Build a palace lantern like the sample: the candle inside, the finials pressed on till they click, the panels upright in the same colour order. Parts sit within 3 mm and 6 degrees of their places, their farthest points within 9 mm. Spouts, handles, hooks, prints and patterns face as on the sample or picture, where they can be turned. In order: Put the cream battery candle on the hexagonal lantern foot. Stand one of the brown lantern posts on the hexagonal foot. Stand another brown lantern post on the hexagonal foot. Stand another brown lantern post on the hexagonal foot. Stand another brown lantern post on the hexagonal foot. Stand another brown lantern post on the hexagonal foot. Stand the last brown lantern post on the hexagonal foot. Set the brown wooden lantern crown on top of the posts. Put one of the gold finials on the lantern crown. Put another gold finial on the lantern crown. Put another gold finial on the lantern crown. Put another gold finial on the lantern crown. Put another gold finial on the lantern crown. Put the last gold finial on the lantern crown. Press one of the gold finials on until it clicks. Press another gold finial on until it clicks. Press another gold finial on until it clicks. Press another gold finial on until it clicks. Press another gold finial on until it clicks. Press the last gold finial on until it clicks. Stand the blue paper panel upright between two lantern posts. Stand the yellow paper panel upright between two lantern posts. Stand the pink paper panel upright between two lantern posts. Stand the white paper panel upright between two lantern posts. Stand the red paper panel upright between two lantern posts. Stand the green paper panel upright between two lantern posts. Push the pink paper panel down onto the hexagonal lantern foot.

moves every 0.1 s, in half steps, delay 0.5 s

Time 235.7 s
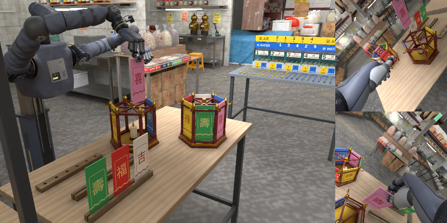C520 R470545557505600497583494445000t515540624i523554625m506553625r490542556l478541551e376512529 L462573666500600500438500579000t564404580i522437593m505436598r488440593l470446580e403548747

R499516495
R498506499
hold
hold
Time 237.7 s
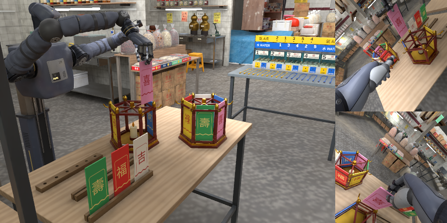C520 R477552568506600496583493445000t515540624i523554625m506553625r490542556l478541551e385515541 L462573666500600500438500579000t564404580i522437593m505436598r488440593l470446580e403548747

R500534500
R500530500
R498524499
R498520499e501500498
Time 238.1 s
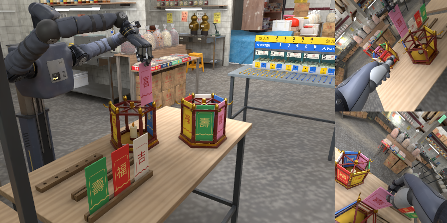C520 R476554567506600498585494448000t515540624i523554625m506553625r490542556l478541551e383516537 L462573666500600500438500579000t564404580i522437593m505436598r488440593l470446580e403548747

R500516500
R499508502
R500504500
hold
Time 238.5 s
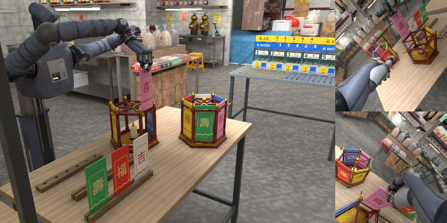C520 R476561567506600498585494448000t515540624i523554625m506553625r490542556l478541551e384518535 L462573666500600500438500579000t564404580i522437593m505436598r488440593l470446580e403548747

hold
hold
hold
R499500502
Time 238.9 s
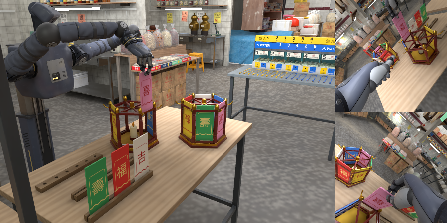C520 R476564567506600498585494448000t515540624i523554625m506553625r490542556l478541551e384519535 L462573666500600500438500579000t564404580i522437593m505436598r488440593l470446580e402548747

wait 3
R500516500
R499536502499500502500
R500556500
R502568501
R500578500e509526492
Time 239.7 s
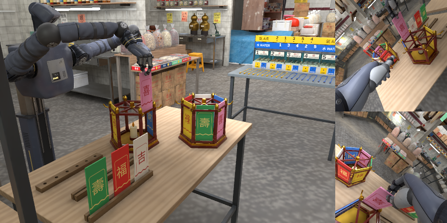C520 R476564567506600498585494448000t515540624i523554625m506553625r490542556l478541551e384519535 L462573666500600500438500579000t564404580i522437593m505436598r488440593l470446580e402548747

R500580500e510526494
R499580502e512530495
R499576502
R500560500
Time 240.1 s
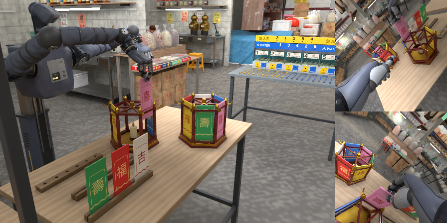C520 R476573568505600498585494448000t515540624i523554625m506553625r490542556l478541551e386522534 L462573666500600500438500579000t564404580i522437593m505436598r488440593l470446580e402548747

R500542500
R499526502t500515494i499493497m500493497r500501499
R499514502
R498506499
